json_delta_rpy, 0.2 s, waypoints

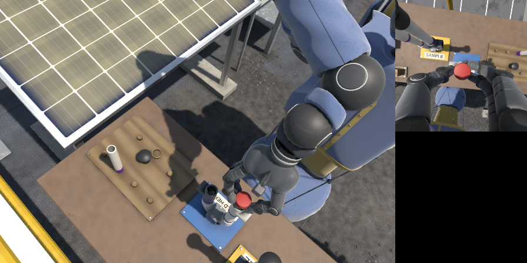R 697 27 274, 29 3 -96, 19 -98 2, 27, tips 0 -25 176, 15 23 178, -15 25 178. Base. Camera 946 71 939, -36 -33 -87, -77 63 8

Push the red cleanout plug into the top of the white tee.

{"arm": {"position": {"x": 1.4, "y": 0.2, "z": -6.5}, "rotation": {"roll": 0.0, "pitch": -0.2, "yaw": 0.0}, "grip": 0.08, "thumb": {"thumb_x": 0.0, "thumb_y": 24.1, "thumb_z": -10.0}, "index": {"index_x": 0.0, "index_y": -18.1, "index_z": -7.0}, "middle": {"middle_x": 0.0, "middle_y": -22.1, "middle_z": -8.0}}}
